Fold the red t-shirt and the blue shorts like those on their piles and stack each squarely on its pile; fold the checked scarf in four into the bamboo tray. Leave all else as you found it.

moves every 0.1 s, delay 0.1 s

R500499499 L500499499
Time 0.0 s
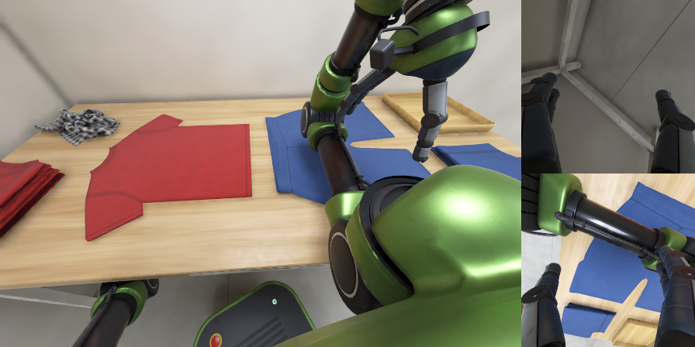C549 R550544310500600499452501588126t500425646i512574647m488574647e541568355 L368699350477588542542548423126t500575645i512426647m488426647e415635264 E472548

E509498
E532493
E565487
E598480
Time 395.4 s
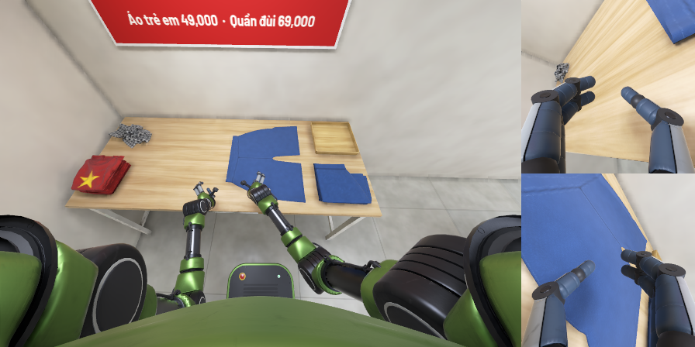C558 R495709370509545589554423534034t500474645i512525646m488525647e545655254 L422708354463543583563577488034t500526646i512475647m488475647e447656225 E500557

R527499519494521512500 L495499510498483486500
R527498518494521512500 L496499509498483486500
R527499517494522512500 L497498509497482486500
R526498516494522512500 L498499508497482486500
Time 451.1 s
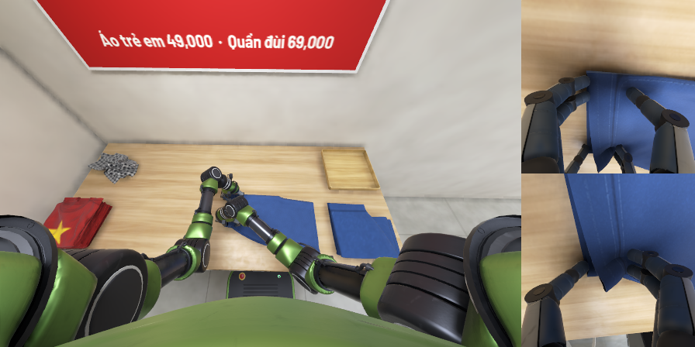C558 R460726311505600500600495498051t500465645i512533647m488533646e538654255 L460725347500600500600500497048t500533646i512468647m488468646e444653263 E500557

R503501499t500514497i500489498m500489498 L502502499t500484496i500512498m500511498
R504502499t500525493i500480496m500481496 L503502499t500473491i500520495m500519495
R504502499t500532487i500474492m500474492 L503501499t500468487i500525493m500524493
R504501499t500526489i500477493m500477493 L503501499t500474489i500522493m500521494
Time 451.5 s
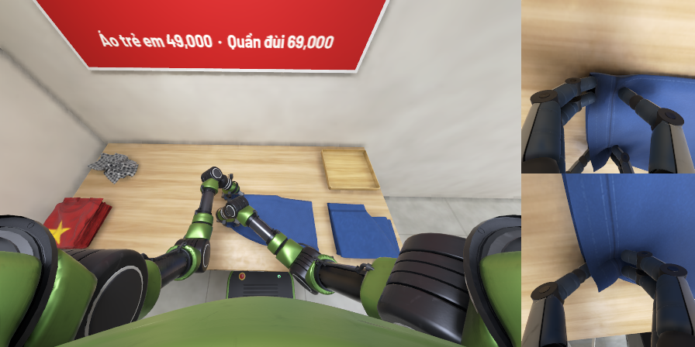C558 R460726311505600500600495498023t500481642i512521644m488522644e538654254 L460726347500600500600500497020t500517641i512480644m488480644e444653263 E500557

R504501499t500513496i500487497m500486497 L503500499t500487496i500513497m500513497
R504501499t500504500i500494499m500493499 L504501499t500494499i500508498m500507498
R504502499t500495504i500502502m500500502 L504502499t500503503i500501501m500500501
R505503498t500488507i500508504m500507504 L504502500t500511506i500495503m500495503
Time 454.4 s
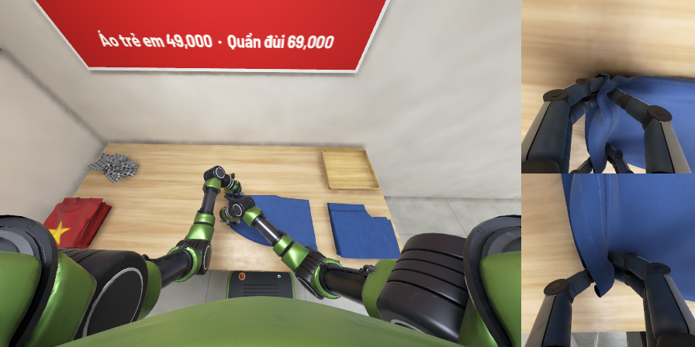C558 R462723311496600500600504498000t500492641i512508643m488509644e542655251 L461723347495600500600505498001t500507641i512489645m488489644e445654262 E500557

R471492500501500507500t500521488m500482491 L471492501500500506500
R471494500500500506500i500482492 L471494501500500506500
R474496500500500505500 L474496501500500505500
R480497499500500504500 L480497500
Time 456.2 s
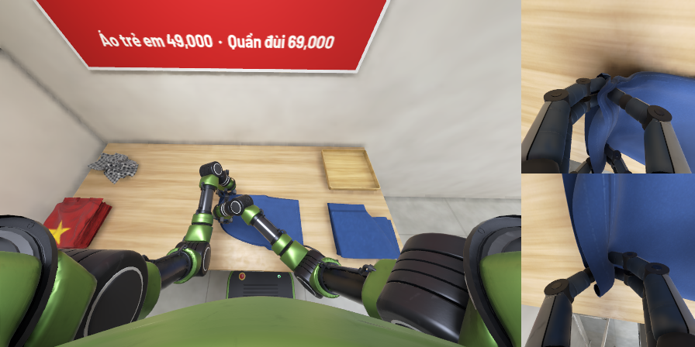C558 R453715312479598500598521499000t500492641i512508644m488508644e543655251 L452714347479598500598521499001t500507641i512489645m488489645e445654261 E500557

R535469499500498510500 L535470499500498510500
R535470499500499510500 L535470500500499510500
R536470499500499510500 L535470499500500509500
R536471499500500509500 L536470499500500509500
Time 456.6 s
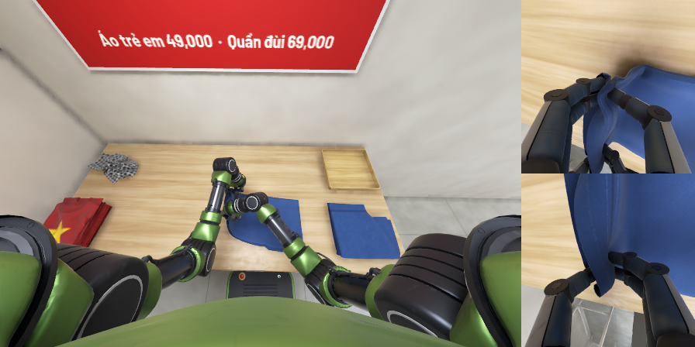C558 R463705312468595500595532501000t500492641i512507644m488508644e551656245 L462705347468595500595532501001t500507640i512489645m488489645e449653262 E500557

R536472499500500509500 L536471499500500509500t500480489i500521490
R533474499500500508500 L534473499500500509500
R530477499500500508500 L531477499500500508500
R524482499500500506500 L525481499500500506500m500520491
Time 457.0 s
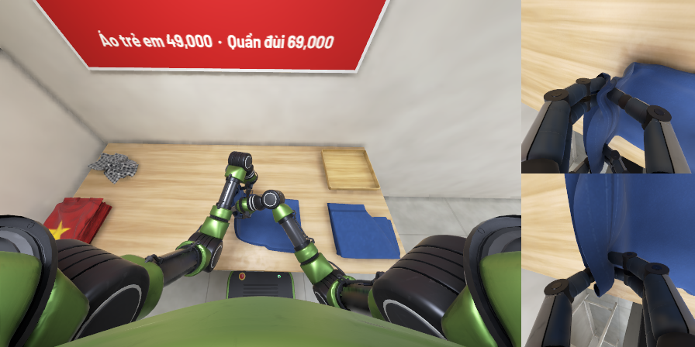C558 R474696312458591500591542501000t500492641i512507644m488508644e556657238 L473696347458591500591542501001t500506640i512488645m488489645e454652266 E500557

R519487498500500504500 L519486499500500504500
R511492499 L511491499m500520490
Lm500521490
R502498499
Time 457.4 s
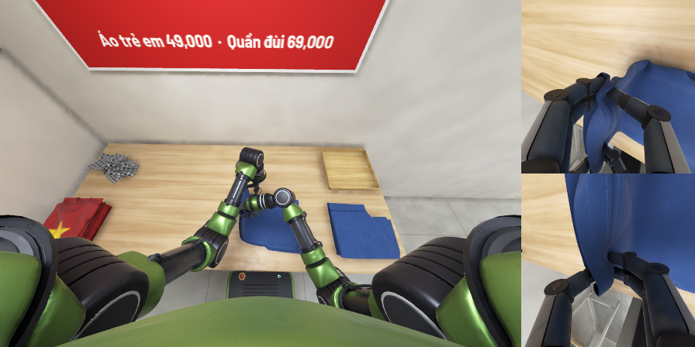C558 R480691312453588500588547501000t500492641i512507644m488508644e557656234 L480691347453588500588547501001t500506641i512488645m488489645e457650269 E500557

hold
Lt500480488
Li500522489
R500499499500499501500
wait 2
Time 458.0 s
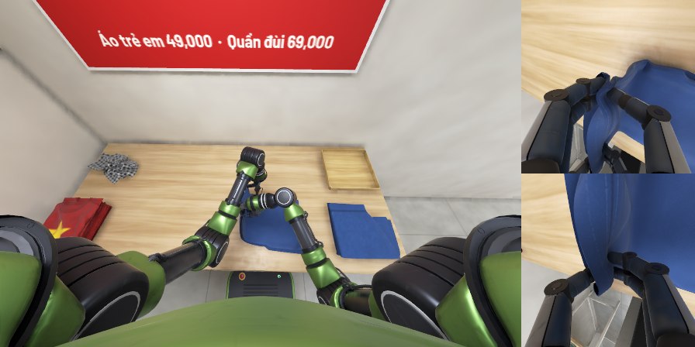C558 R481691312453588500588547501000t500492641i512507644m488508644e557656234 L480691347453588500588547501001t500506641i512488645m488489645e458650270 E500557

hold
L499499500
hold
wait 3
B500499500
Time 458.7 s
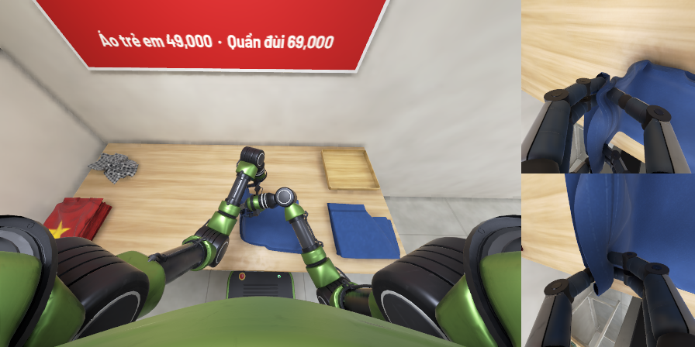C558 R481690312453588499588547501000t500492641i512507644m488508644e557656234 L480691348453588499588547501001t500506641i512488645m488489645e458650270 E500557

B500492500
B500480500
B500466500
L506499499 B500455500
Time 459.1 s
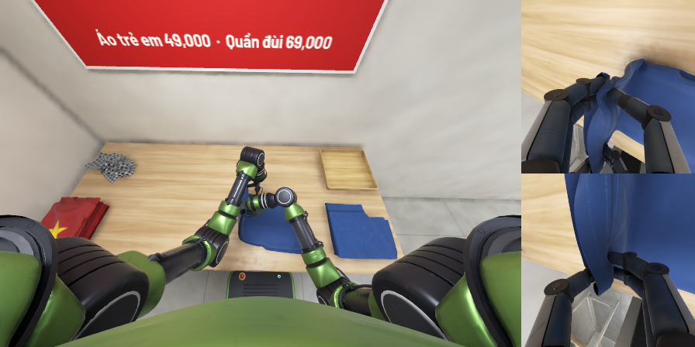C558 R482691312453588499588547501000t500492641i512507644m488508644e558656234 L482691348454589500589546501001t500506641i512488645m488489645e459650270 E500557

B500447500
B500444500
B500445500
R497500499 B500451500
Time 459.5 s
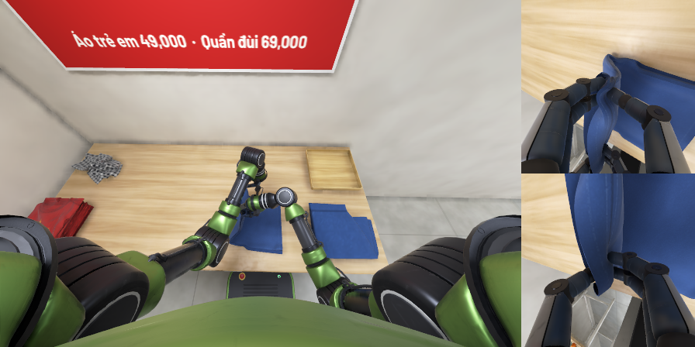C558 R480690312452588499588548501000t500492641i512507644m488508644e553656234 L480691348453588500588547501001t500506641i512488645m488489645e454650270 E500557

B500459500
B500471499
B500485499
hold
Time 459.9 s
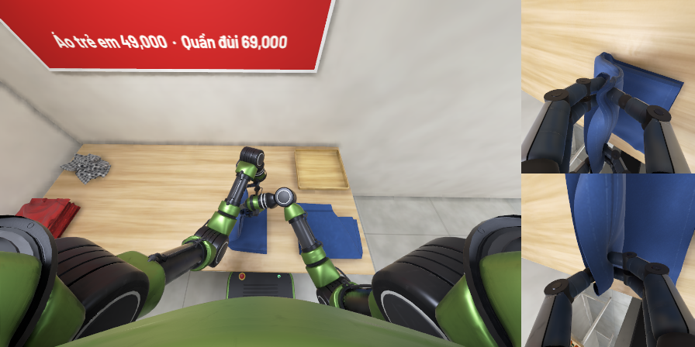C558 R479691312452588499588548501000t500492641i512507644m488508644e554656234 L479691348453588500588547501000t500506641i512488645m488489645e455650269 E500557

hold
hold
hold
L504499499501500501500
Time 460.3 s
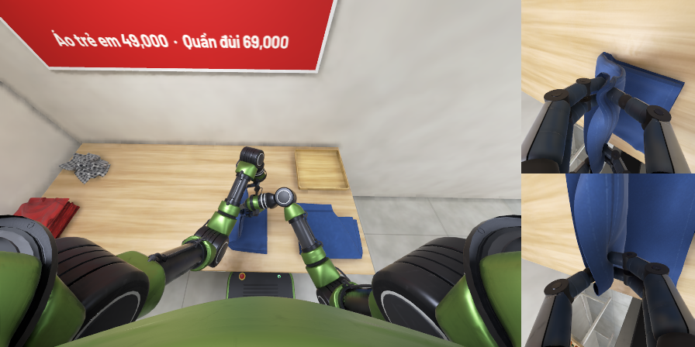C558 R481691312453588499588547501000t500492641i512507644m488508644e558656234 L481691348453589499589547501000t500506641i512488645m488489645e459650270 E500557

L503499499
hold
hold
hold
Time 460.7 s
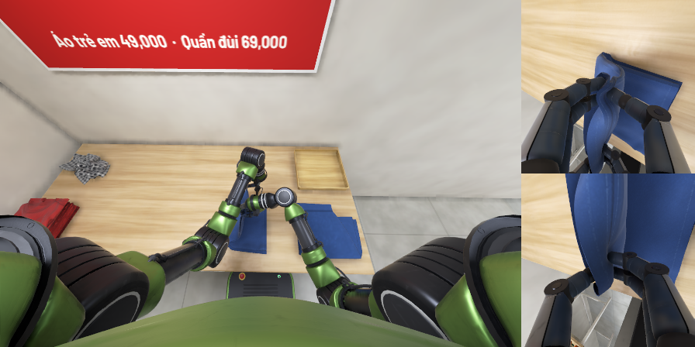C558 R480691312452588499588548501000t500492641i512507644m488508644e556656234 L480691348453588500588547501000t500506641i512488645m488489645e457650269 E500557

hold
hold
R505502499500500501500 L505502499500500501500
R509505499500500502500 L509505499500500502500
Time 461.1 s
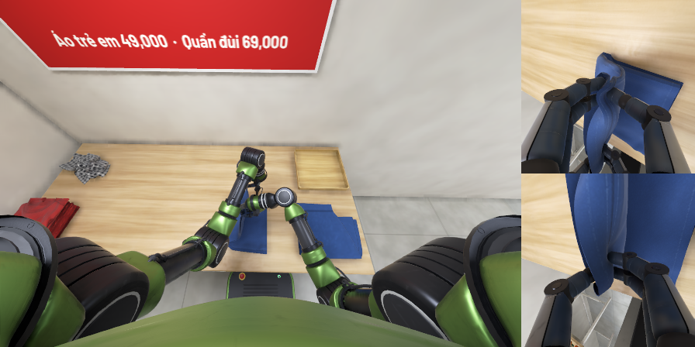C558 R481691312453588499588547501000t500492641i512507644m488508644e557656234 L480691348453588500588547501000t500506641i512488645m488489645e458650269 E500557

R516511500500500504500 L516511500500500504500
R522516501500500505500 L522515500500500505500
R527521501500500507500 L527521500500500507500
R531525501500500508500 L531525500500500507500
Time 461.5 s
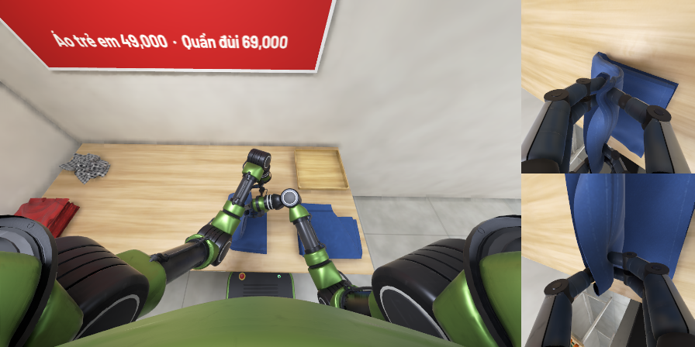C558 R486694313449586499586551501000t500492641i512507644m488508644e557656232 L485694348449586500586551501000t500506641i512488645m488489645e460649271 E500557

R533528500500500508500 L533527500500500508500
R533530500500500508500 L533529500500500509500
R532532500501500509500t500522487 L532530500501500509500
R530532500501500509500 L531531500501500509500
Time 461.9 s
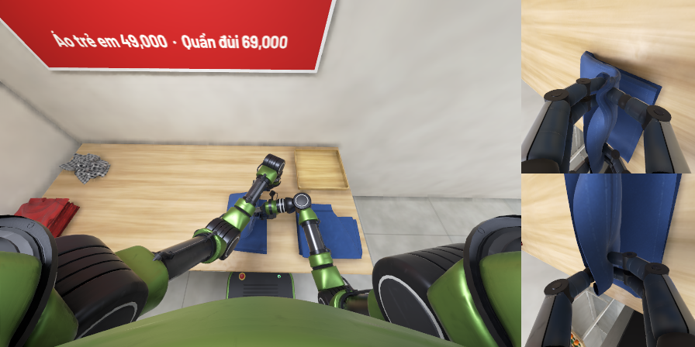C558 R496703313441581499581559501000t500492641i512507644m488508644e556656230 L495703348441580499580559501000t500506641i512488645m488489645e467646275 E500557

R528531500500500509500 L528530500501500509500
R524528500500500508500 L524528499500500508500
R519523499500500507500 L519523499500500506500
R514517499 L514517499500500504500
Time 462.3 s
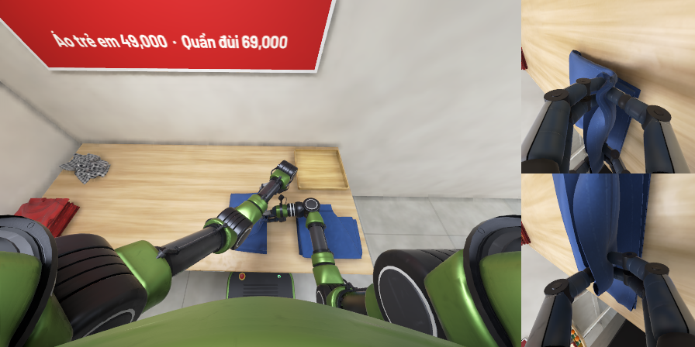C558 R504713313433574499574567501000t500492642i512507644m488508644e555656232 L504713349433574499574567501000t500506640i512488645m488489645e476640281 E500557

R508510499500500503500
R503505499500500501500 L503504499
hold
hold
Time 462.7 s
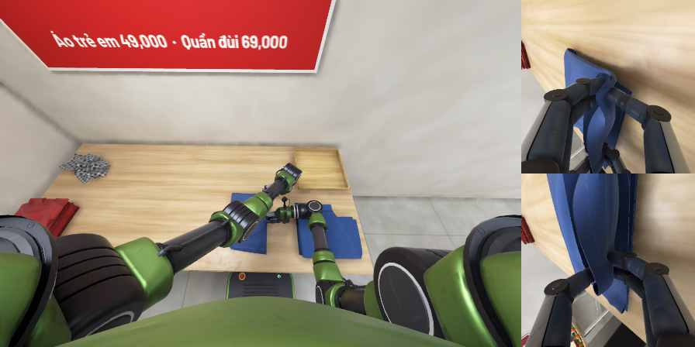C558 R507716313430572499572570501000t500492642i512507644m488508644e554656234 L506716349430572499572570501000t500506640i512488645m488489645e482635285 E500557

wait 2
L500499499
R502501499 L502501499
R504503499 L504502499501501501500
R506504499500500501500 L506504499
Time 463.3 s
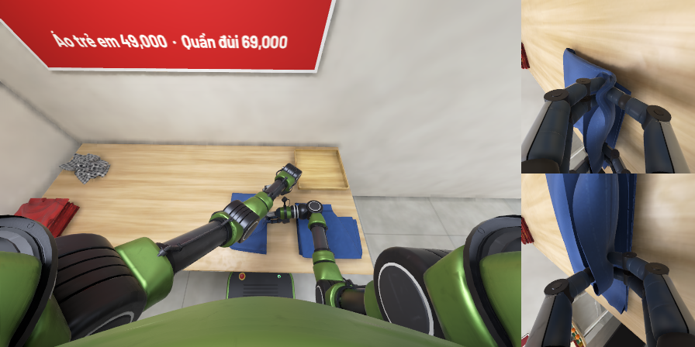C558 R507717313431572499572570501000t500492642i512507644m488508644e554657234 L507717349431572499572569501000t500506640i512488645m488489645e482634285 E500557

R506505500 L506504499500501502500t500480489i500521490
Rt500515493i500489495m500489495 L505503499500500501500t500487494i500515493m500514493
Rt500501500i500501500m500501500 Lt500501501i500503498m500502498
Rt500491503i500510502m500509502 Lt500512505i500495501m500494501
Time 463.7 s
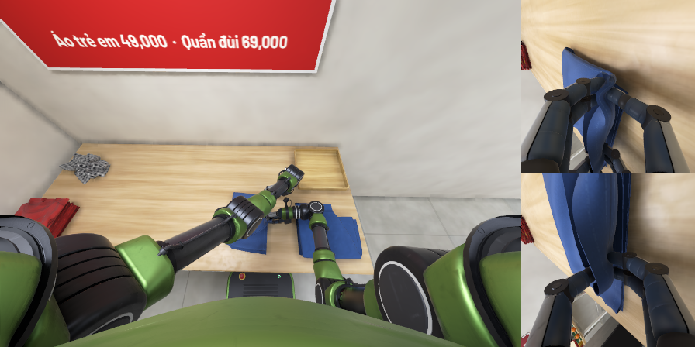C558 R509718313430571499571570501000t500491642i512507644m488508644e554657235 L509718349429571499571571501001t500506641i512488646m488489645e485631288 E500557

Rt500489504i500511503m500511503 Lt500513505i500494501m500493501
Rt500488503i500511502m500510502 Lt500513504i500493501m500492502
Rt500494502i500505501m500505501 Li500496501m500496501
Rt500498500i500501500m500501500 Lt500502500i500499500
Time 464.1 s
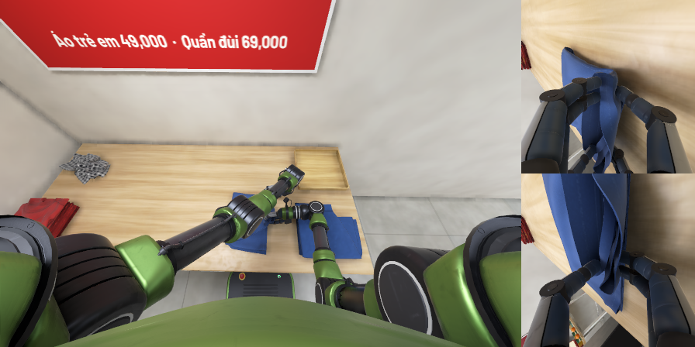C558 R509718313430571499571570501021t500481645i512518647m488518646e554657235 L509718349429571499571571501021t500520646i512482646m488482647e485631288 E500557

Rt500497500i500503500m500503500 Lt500502499i500496500m500496500
hold
Li500497500m500497500
Lt500501500
hold
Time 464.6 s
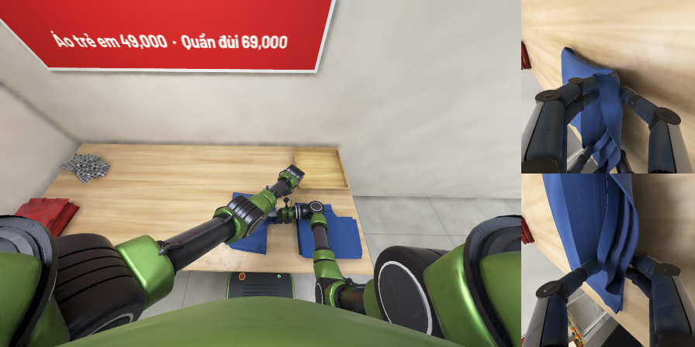C558 R509718313430571499571570501027t500477646i512522647m488522647e554657235 L509718349429571499571571501027t500523645i512478647m488478647e485631288 E500557

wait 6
R499499498
hold
hold
hold
B500499500
B500491500
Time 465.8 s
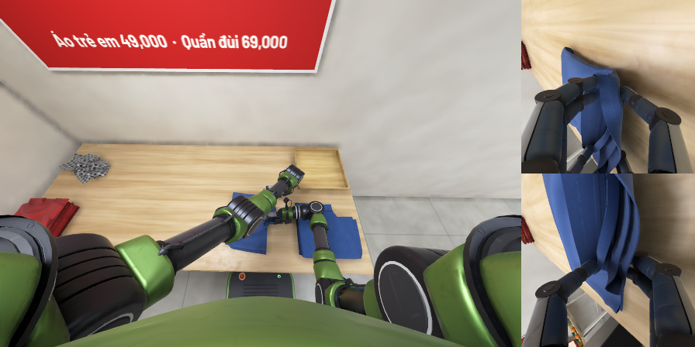C558 R509718313430571499571570501028t500477646i512522647m488522647e554657235 L509718349429571499571571501028t500523645i512478647m488478647e485631288 E500557

B500477500
B500465500
B500462500
B500467500
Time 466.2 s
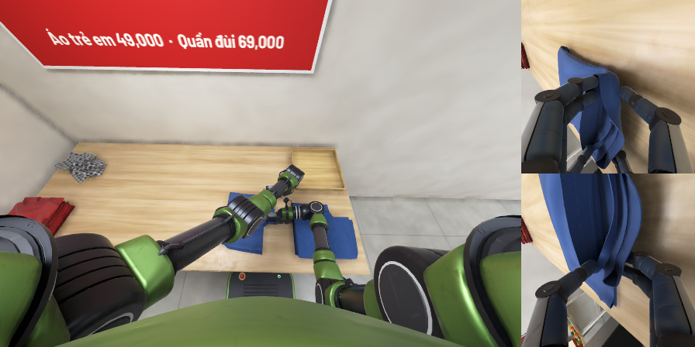C558 R511718313430572499572570501028t500477646i512522647m488522647e557657235 L510718349430571499571570501028t500523645i512478647m488478647e489631288 E500557

B500481500
hold
hold
R493499499
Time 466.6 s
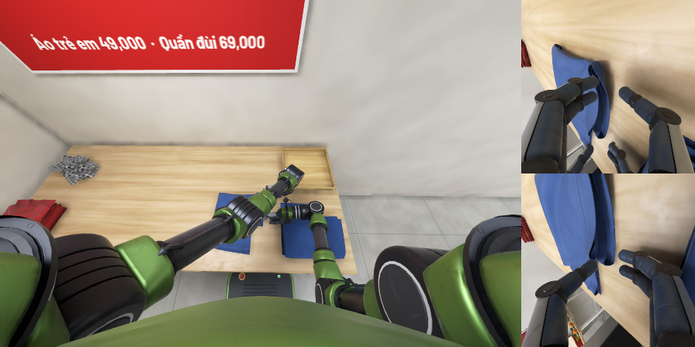C558 R506718313429571499571571501028t500477646i512522647m488522647e550657235 L506718349429570499570571501028t500523645i512478647m488478647e481631287 E500557

hold
hold
hold
hold
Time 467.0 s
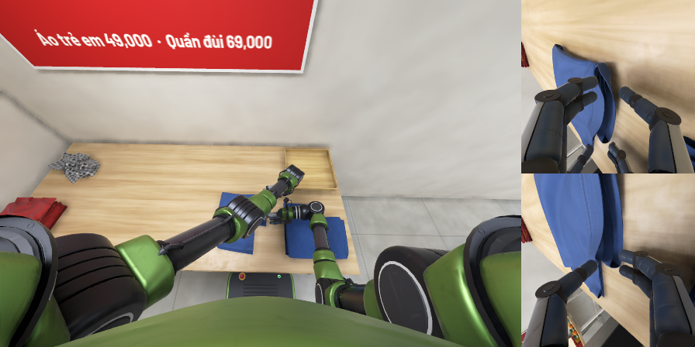C558 R510718313430571499571570501028t500477646i512522647m488522647e555657235 L510718349430571499571570501028t500523645i512478647m488478647e487631288 E500557

L498499499
hold
hold
hold
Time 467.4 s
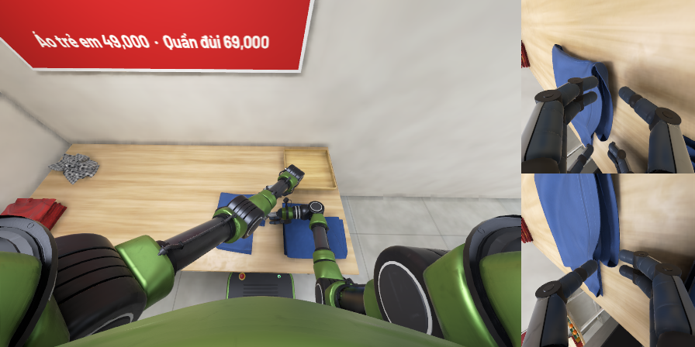C558 R509718313430571499571570501028t500477646i512522647m488522647e554657235 L509718349429571499571571501028t500523645i512478647m488478647e485631288 E500557

hold
hold
R503493498500500499500 L503491499500500497500
R507485497501500497500 L505483498500500494500
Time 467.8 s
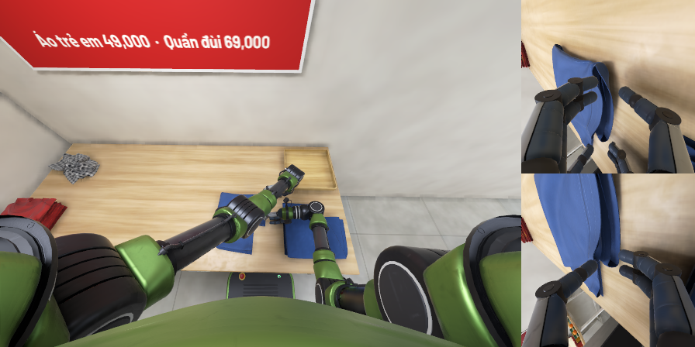C558 R509718313430571499571570501028t500477646i512522647m488522647e554657235 L509718349429571499571571501028t500523645i512478647m488478647e485631288 E500557

R512477496502500495500 L506475497500501490500
R516472494505499493500 L504472496499502488500t500504500i500496500m500496500
R521470492509498490500 L500472496498503486500t500512500i500487500m500487500
R523469491513497488500 L495475496497505484500t500520500i500479500m500479500
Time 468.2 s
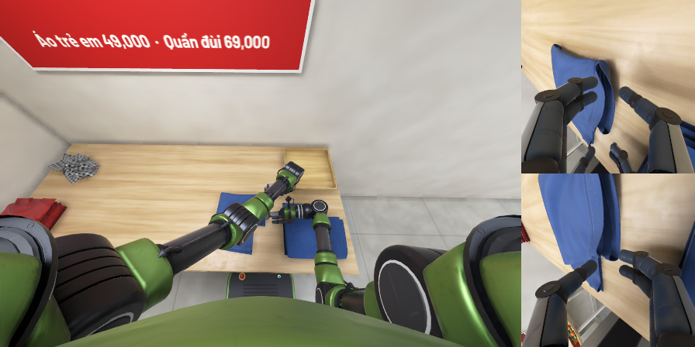C558 R513713312433574500574567503028t500477646i512522647m488522647e554656231 L511712348436577500577564500029t500524645i512478647m488478647e481637283 E500557

R524470490516497486500 L489478497496507483500t500522500i500477500m500477500
R524472489517496485500 L483481497496508483500
R523475488518496485500 L476484497496508483500
R521478488518496485500 L469488497496507484500
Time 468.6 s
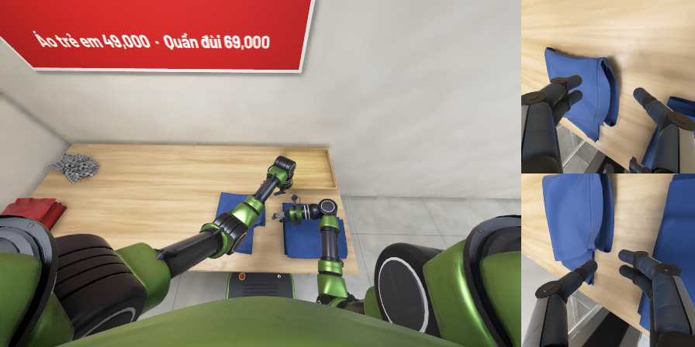C558 R521703310444582511582555515028t500477646i512522647m488522647e551655223 L509705348451587501587549493073t500546646i512455647m488455647e472643278 E500557

R519484488517496486500 L464491497496507485500
R516488489515496487500 L462493498497506486500
R512493491512497490500 L465496498497505489500
R508496493509498492500 L471497499498504492500
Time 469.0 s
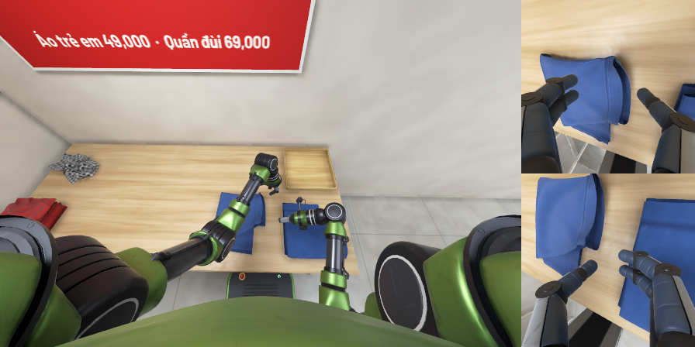C558 R528698307456586525588537528028t500477646i512522647m488522647e549653214 L500702347467594500593533484079t500549646i512452647m488452647e462648273 E500557

R505498496506499495500 L481499499
hold
L496500499500500499500
hold
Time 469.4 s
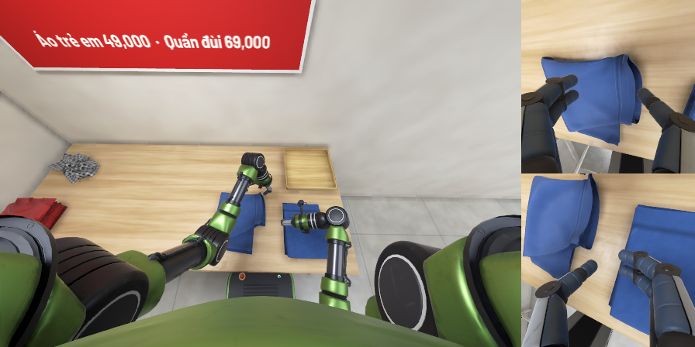C558 R530697306461587531590529532028t500477646i512522647m488522647e548652211 L492702347474597500595526480079t500549646i512452647m488452647e458650271 E500557

hold
hold
L499499499 B496501500
B485503501
